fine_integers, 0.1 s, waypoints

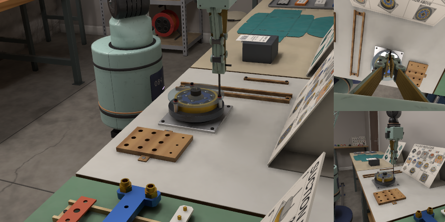R 566 -482 986, 0 0 -100, 8 -100 0, 4. Base. Camera 934 -1580 1413, -39 81 -43, 91 41 -6
56584,-48167,98596,31341,1264,13,352,0,0,0

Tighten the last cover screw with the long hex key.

56583,-48170,98525,30613,-6846,-4,0,0,16,1
